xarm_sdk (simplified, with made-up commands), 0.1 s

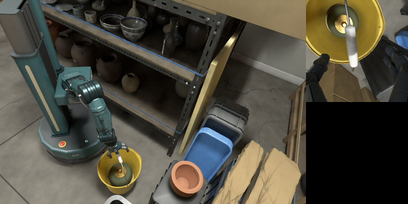R 292 -409 428, 22 5 -97, 95 22 23, 88, tips 0 -52 122, 10 51 123, -10 51 123. Camera 276 -914 1424, 22 65 -73, 97 -21 11
arm.set_servo_cartesian([292.2, -408.7, 427.8, 166.8, -0.1, 103.0])
arm.set_gripper_position(708)
arm.move_thumb(0.0, -51.8, 122.3)
arm.move_index(9.7, 50.8, 123.4)
arm.move_middle(-9.7, 50.6, 123.4)

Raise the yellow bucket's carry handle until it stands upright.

arm.set_servo_cartesian([283.0, -411.3, 466.3, 163.7, 0.0, 103.0])
arm.set_gripper_position(722)
arm.move_thumb(0.0, -52.8, 122.2)
arm.move_index(9.7, 51.9, 123.2)
arm.move_middle(-9.7, 51.3, 123.1)
